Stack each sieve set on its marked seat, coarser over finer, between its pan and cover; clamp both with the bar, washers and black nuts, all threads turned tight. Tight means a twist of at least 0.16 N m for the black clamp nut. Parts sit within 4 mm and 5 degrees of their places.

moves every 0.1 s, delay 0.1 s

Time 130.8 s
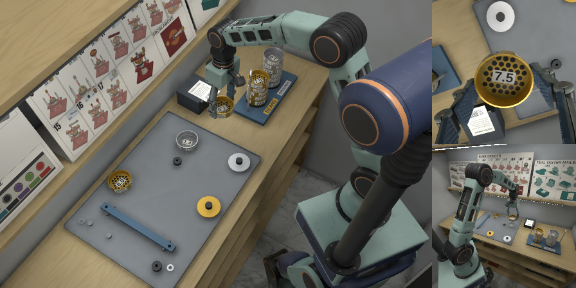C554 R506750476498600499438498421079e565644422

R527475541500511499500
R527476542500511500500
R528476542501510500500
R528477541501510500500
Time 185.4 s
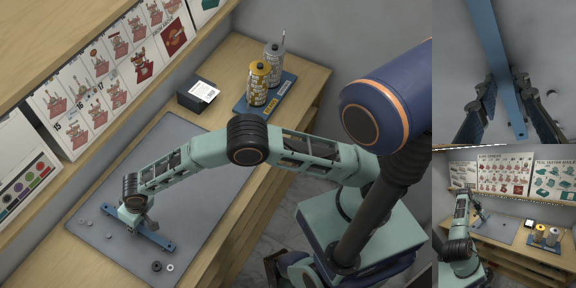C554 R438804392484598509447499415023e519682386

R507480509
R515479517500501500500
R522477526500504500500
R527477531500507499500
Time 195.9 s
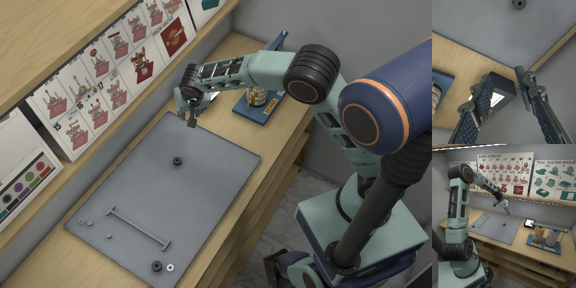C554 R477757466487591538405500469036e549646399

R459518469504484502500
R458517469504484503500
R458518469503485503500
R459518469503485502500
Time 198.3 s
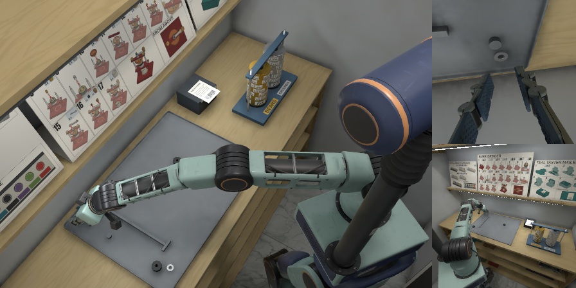C554 R391798400441578520468500405036e512707384

hold
R501504499
R501508498499500500500
R501511497
R501510498
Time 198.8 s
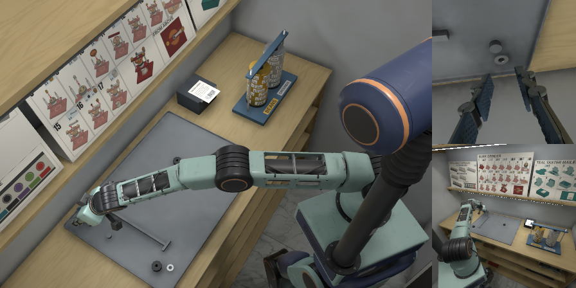C554 R391800399441578520468500405036e512708384

R501508499
R500506500
R500504500
R500503500
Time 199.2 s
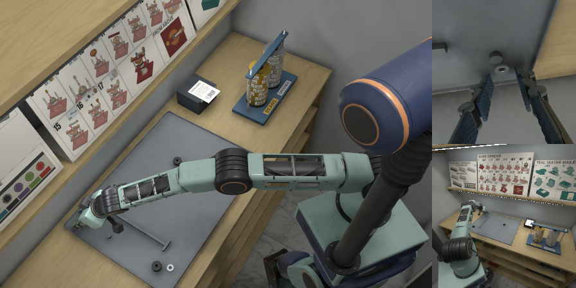C554 R392804399441578520468499405036e512711384

R500501500499500499478
hold
R500501500500500500500
hold
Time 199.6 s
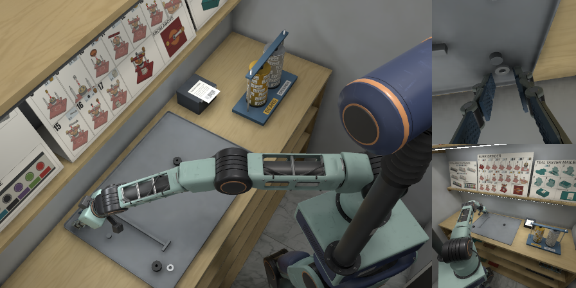C554 R392804399441579519467499405025e512711385

hold
hold
R500501500500500500493
R500501500500500500504
hold
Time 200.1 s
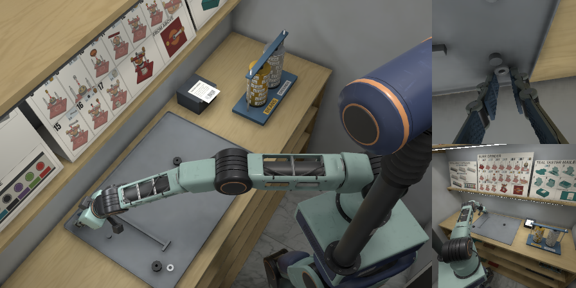C554 R392804399441578519468499405020e512711384

hold
hold
hold
R500494501
R502487502
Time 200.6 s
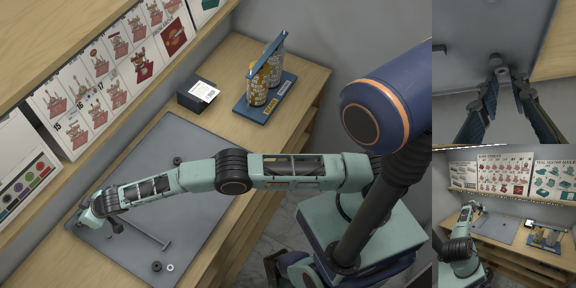C554 R392804399441579519468499405020e512711384

R508479507500501500500
R515476514
R523475521500502500500
R530475527500504499500
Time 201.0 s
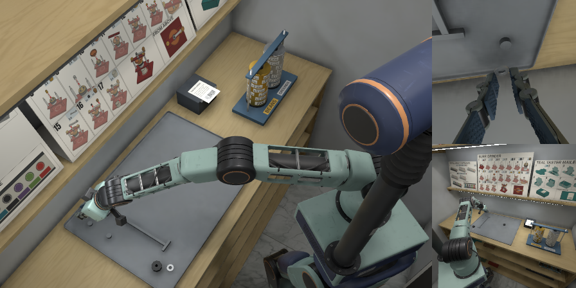C554 R396795403441578520467499406020e513700385

R535476530500506498500
R538477532499506498500
R539479533499506498500
R538480533499507497500
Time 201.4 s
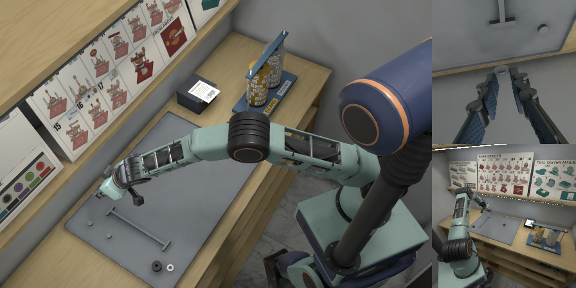C554 R412785416443579524460498409020e520680387

R539481533499508496500
R539481534498508496500
R540482534498508496500
R539483533497507495500
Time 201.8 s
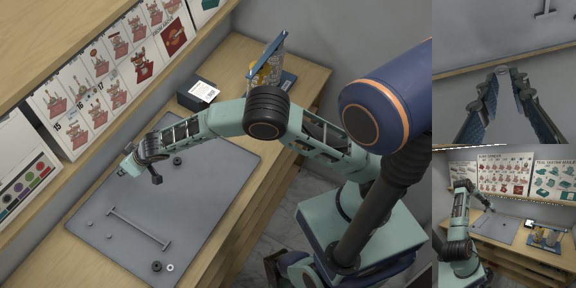C554 R429777431450582528450498414020e528666392

R539483533497508495500
R539483534497508495500
R539483534497508495500
R539484534496509495500
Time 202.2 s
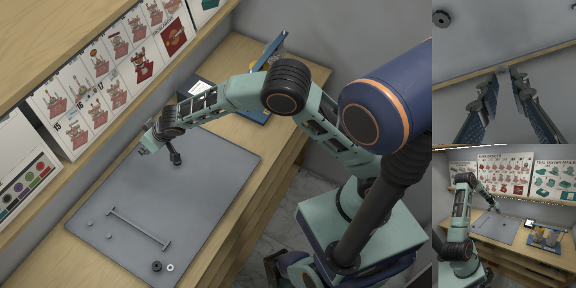C554 R446769446459586529440499420020e537656400

R540484534496509495500
R540484533496509496500
R540484534497509496500
R540484533497509496500
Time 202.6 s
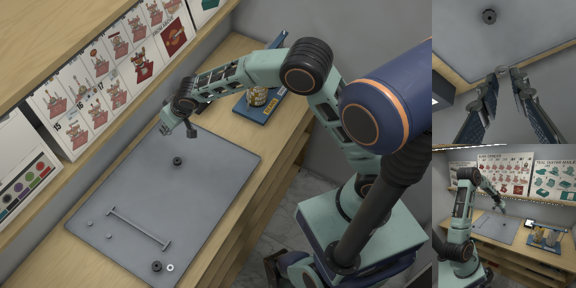C554 R463762461468590529430498429020e548649408

R540484534497509497500
R539485534498509498500
R540485535499509499500
R539485534500509500500
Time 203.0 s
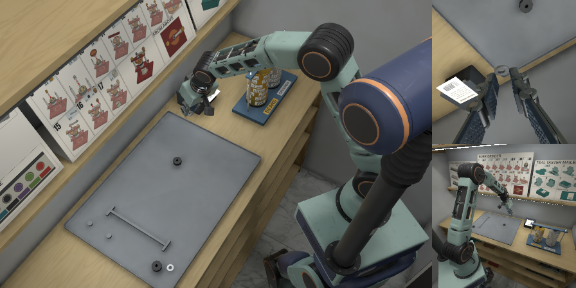C554 R481755476475592530421498439020e557644413

R539485534501509500500
R540485535502510500500
R539485535503510501500
R539485535504509502500
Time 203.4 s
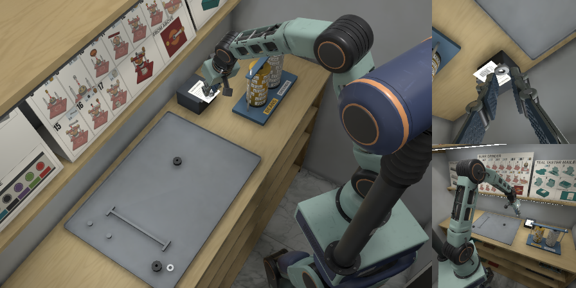C554 R498749491479592534413498451020e566640415

R539485536504509502500
R539486536505509501500
R538486537505509501500
R539487536506509502500
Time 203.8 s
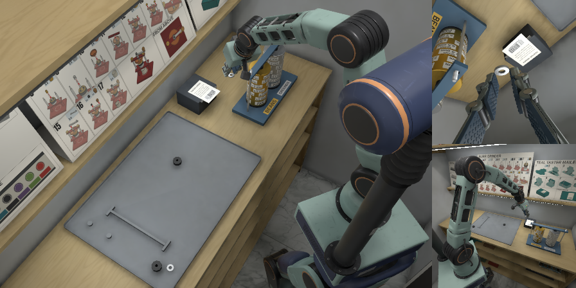C554 R515742507482588543407499463020e572637416

R539487537506508502500
R538487537505508501500
R537487539505508501500
R537490538505508501500
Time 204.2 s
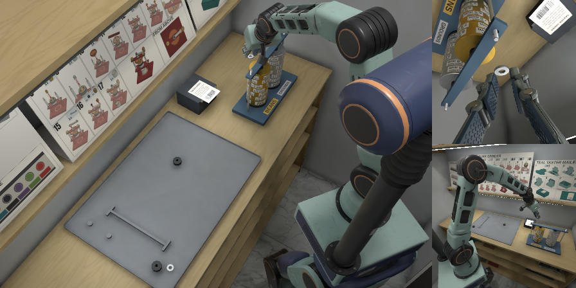C554 R532737523485584551403499475020e577637418

R537490539505508500500
R536492540504507500500
R534494542503507500500
R533497544503507500500
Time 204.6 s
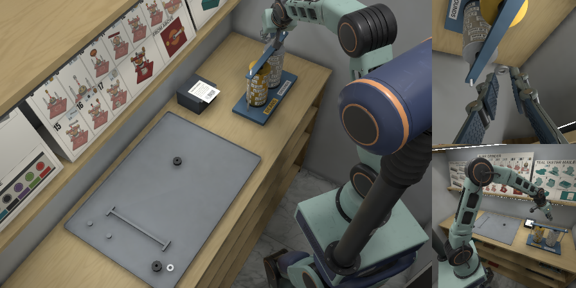C554 R547733541491581558401499485020e579639424

R530502544503506500500
R527506543502505500500
R524511537502505500500
R520516531501504500500
